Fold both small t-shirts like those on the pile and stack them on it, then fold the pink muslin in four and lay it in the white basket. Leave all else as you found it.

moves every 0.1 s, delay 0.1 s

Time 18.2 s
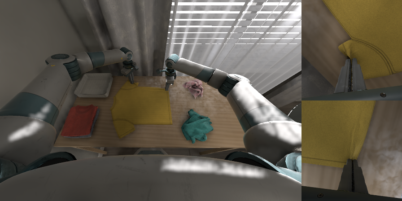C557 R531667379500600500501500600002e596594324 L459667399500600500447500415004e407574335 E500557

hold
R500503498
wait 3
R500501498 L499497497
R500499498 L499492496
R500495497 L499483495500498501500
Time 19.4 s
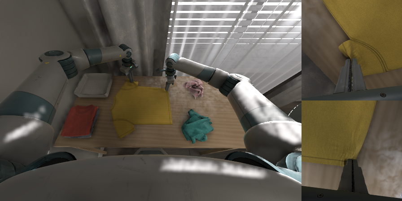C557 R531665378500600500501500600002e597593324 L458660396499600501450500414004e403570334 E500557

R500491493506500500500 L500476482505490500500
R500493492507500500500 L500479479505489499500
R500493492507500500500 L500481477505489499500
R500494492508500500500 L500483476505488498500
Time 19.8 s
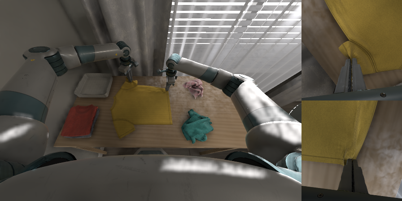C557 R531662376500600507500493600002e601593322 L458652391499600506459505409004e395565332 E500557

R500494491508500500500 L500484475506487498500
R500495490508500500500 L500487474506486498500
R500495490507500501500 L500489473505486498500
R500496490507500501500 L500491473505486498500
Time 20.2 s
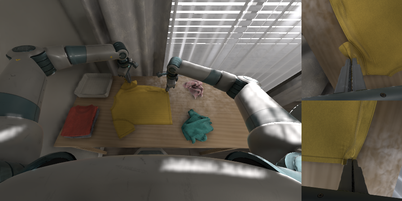C557 R532660374500599517500483599002e605594320 L458646382500599513474513404004e387563329 E500557

R500496491507500500500 L500492473505486498500
R500497491507500500500 L500494472505486497500
R500497490508500500500 L500497472505486497500
R500499490508500500500 L500499472505486497500
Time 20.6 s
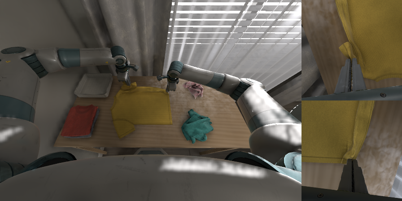C557 R531659371500597525501475597002e609595318 L458644373500598520491520402004e382562326 E500557

R500499490508500500500 L500501472505486497500
R500499490507500500500 L500502472506486496500e492507493
R500499490507500500500 L500503472506486496500
R500500490508500500500 L500505472506486496500
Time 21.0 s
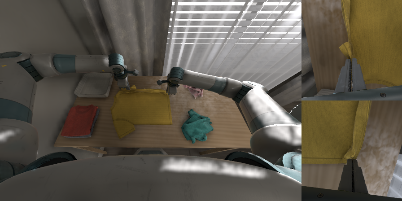C557 R531659367500594534501466594002e611597315 L458644364500597526508526404004e378565323 E500557

R500501491508500500500 L500508473505486496500
R501502491508500500500 L500511474505487496500
R501503492508500500500 L500513475506488496500
R501504492509500500500 L500515476507489496500
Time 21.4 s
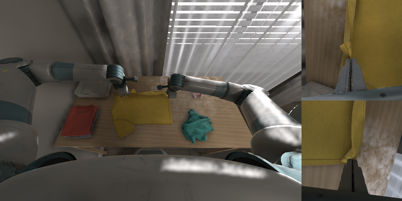C557 R531659365500590543501457590002e613599312 L458647355500594533525532409004e375570320 E500557

R500504492509500500500 L500517478507489495500
R500504493510500500500 L500519481507490496500
R499505493509500500500 L500522483507492496500
R500506495510500500500 L500524486507494497500
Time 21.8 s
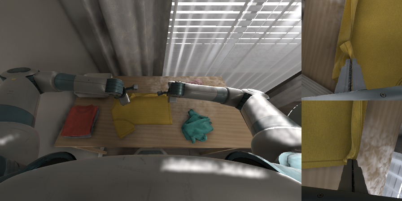C557 R532661362500585552501448585002e614603309 L458653347500592540539537416004e374578317 E500557

R500507496509500500500 L500525489507495498500e501524492
R500506497508500500500 L500521493506497498500
R500504498506500500500 L500517495505498499500
R500502498504500500500
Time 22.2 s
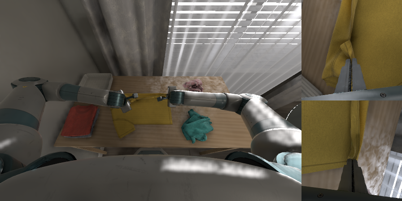C557 R531663361500579561501439579002e615607306 L458661343500588547545542422004e375587314 E500557

L500504499
R500500499
Re500497502
hold
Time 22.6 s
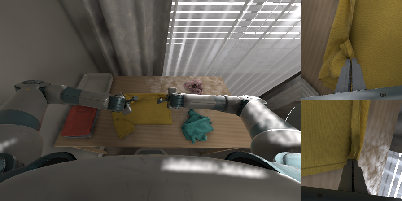C557 R531664361500577564501436577002e615608305 L458664343500587550546544423004e375590313 E500557

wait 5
L500500500
hold
hold
hold
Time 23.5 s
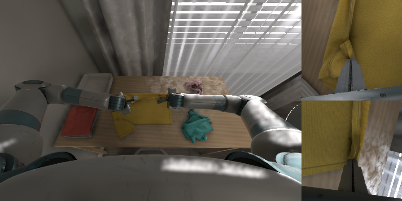C557 R531664361500577564501436577002e615608305 L458664343500587550546544423004e375590313 E500557

hold
R500500498495500500510 L500500498497500500510
R500500496490500500513 L501500497492500499511
R500500495485500500500 L502500496489500499500
R500501494483500500500 L502501495487500499500
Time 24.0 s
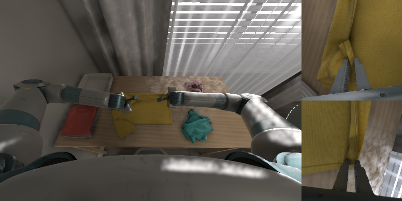C557 R531664360500581558501442581015e615607306 L458664343500589545546540421015e375589314 E500557

R500501493482500500500 L503501494487500500500
R500500492483500500506 L503500494487500500506
R500500492483500500500 L504500493488500500500
R500501492484500500500 L504500493488500500500
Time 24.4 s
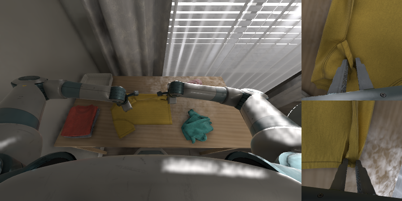C557 R531665358500592540501460592020e614602310 L459665341500595530546527416021e375586315 E500557

R500501492484500500500 L504500492488500500500
R500500491485500500506 L504501492488500500505
R500500491485500500500 L504500492489500500500
R500500490486500500500 L504500492490500500500
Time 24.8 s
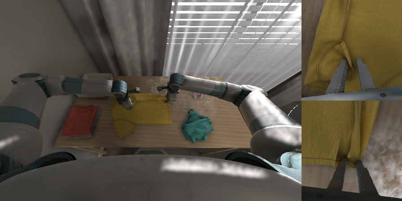C557 R531665355500598520501480598026e612599313 L460665338500599515546513412026e377583318 E500557

R500500491486500500500 L504500492490500500500
R500499490487500500500 L504500491490500500500
R500499489490500500500 L505499490492500500500e506497506
R500499487492500500500 L506499488494500500500e506498505
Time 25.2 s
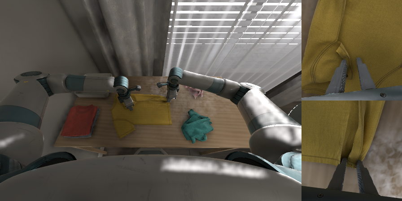C557 R531665352500600506501494600026e610598315 L461666336500600504546504411026e379583319 E500557

R500500485 L507499487
R501499485 L506499487
R501500489 L504500490
hold
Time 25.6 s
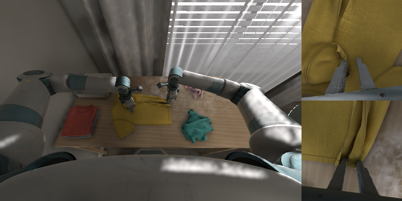C557 R531665348500600500501500600026e610599315 L463665332500600500546500411026e381583320 E500557

hold
hold
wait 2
R500497499 L500496499
R500490499e499489502 L500490499e501491501
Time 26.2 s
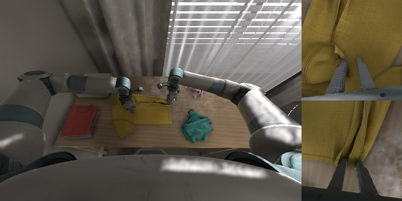C557 R531665347500600500501500600026e610599315 L464665331500600500546500411026e381583320 E500557

R500481499e499480502 L500481500e501482501
R500473499e499473502 L500474500e501474501
R500471498e499473501 L500471499e500473501
R500474499e499475501 L500474499e500475500
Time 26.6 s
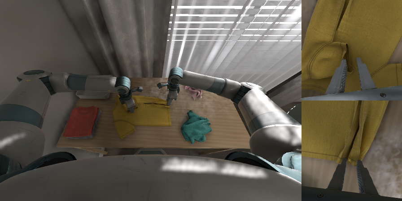C557 R531665347500600500501500600026e610599315 L464665331500600500546500411026e381584320 E500557

R500481499e498480500 L500481499e501480500
L500490499
hold
hold
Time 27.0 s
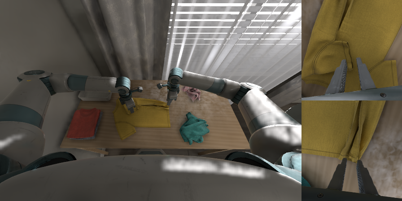C557 R531666347500600500501500600026e610598315 L464666331500600500546500411026e381583320 E500557

hold
hold
R498499500 L500500489500499500500
R496500501500500500507 L499502478500499500496
R492501503 L497504463500498500500
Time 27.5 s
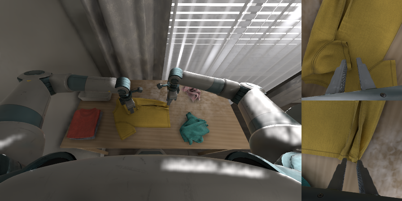C557 R531666347500600500501500600033e610598315 L463666328500600500547500412022e380584320 E500557

R489502503500500500504 L495506452500497500500
R487503503 L495507445500496500500
R487503503500500500507 L495508442500496500494
R488503504 L495507442500496500500e497521487
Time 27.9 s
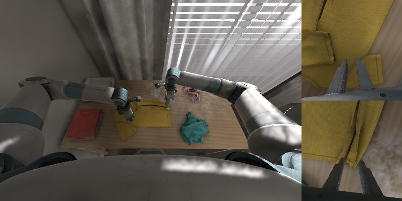C557 R527667349500600500501500600044e606599317 L462668311500600501550501414016e378590315 E500557

R488503504 L496507444e498521488
R490503503 L497506452499497500500e500519490
R492502502 L497505463e500516491
L499502477
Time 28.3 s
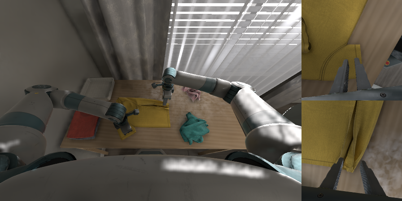C557 R523668350500600500501500600044e602600319 L460671294500600500554500416016e378597311 E500557

L499500489500499500500
hold
hold
hold
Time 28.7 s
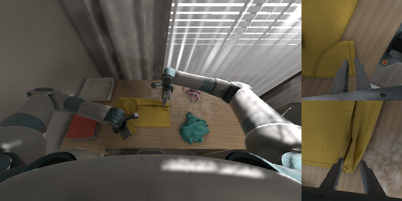C557 R523668350500600500501500600044e602600319 L460671292500600500554500416016e378599310 E500557

R504501500
R508504500500500499514
R514508501
R518511501
R517516501
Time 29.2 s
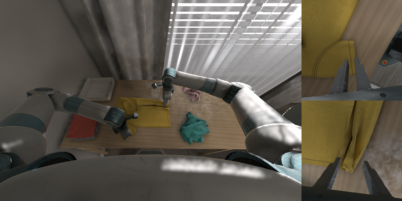C557 R525670351501600500501500600058e603601318 L460671292500600500554500416016e378599310 E500557

R513519500
R508518499
R504515499
hold
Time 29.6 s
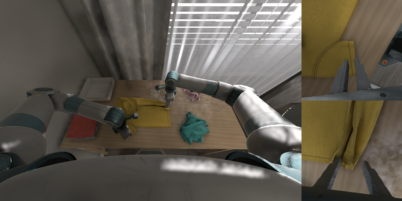C557 R530676351501600500501500600058e606603315 L460671292500600500554500416016e378599310 E500557

hold
R500500500
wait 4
R500500499
hold
hold
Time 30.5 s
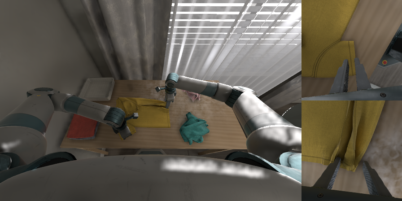C557 R530678351501600500501500600058e606604314 L460671292500600500554500416016e378599310 E500557

R500500499
R500501499
hold
R500501503
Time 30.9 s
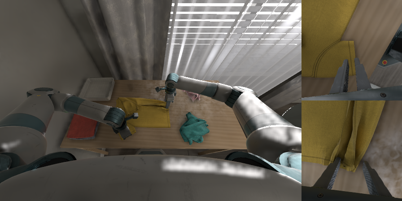C557 R530679351501600500501500600058e606604314 L460671292500600500554500416016e378599310 E500557

R500500508
R500500511
R500500512
R500500512
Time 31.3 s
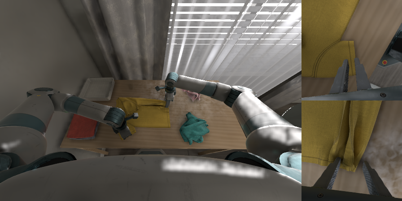C557 R530679354501600500501500600059e605603315 L460671292500600500554500416016e378599310 E500557

R500501512501500500500
R500500512
R501500512
R501500512
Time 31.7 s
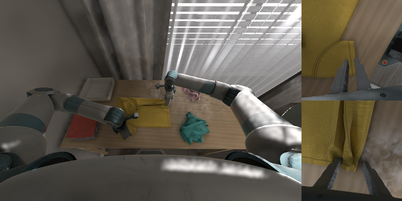C557 R530679358501600500500500600059e603603316 L460671292500600500554500416016e378599311 E500557

R500500512
R500500512
R500500512
R500500512
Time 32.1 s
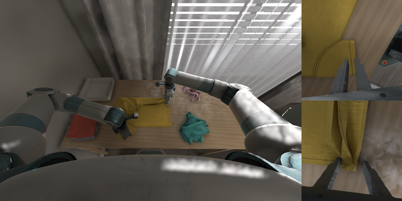C557 R530679363501600500501500600059e602602318 L460671292500600500554500416016e378599311 E500557

R500500511
R500500508
hold
hold
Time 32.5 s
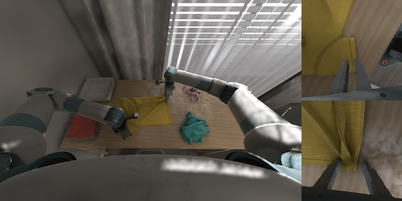C557 R530679366501600500501500600059e600602319 L460671292500600500554500416016e378599311 E500557

hold
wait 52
R501496499498500500500
R500491499494500501495
R499485500488500501500
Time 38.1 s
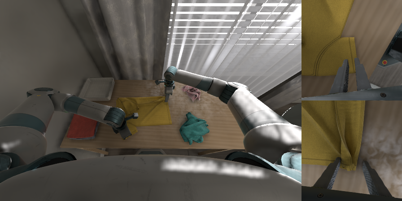C557 R530679367501600498501502600058e599602319 L460671292500600500554500416016e378599311 E500557

R498483500484500501495
R497484500481500500500
R497488501480500500494
R496490502480500500500
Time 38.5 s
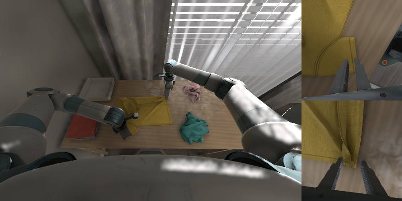C557 R529674367500597476501524597043e591598325 L460671292500600500554500416016e378599310 E500557

R496492501480500500489
R496494500480500500500
R497498497480500500486
R498503493484500500500
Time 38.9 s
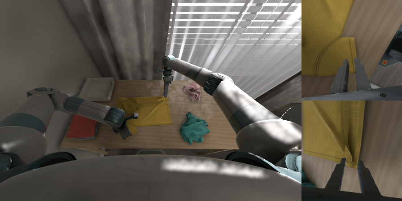C557 R528672368499589455500545589019e580596329 L460671292500600500554500416016e378599310 E500557

R499507489488500499500
R500508486
R501506486497500500492
R502503491500500500500
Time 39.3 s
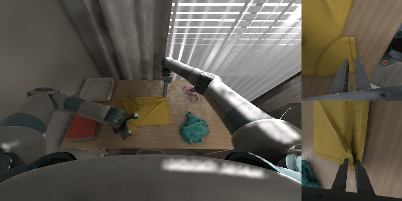C557 R528674364499582443501557582009e570597330 L460671291500600500554500416016e378599310 E500557

R501503497500500500495
R500502501500500500495
R500502503
hold
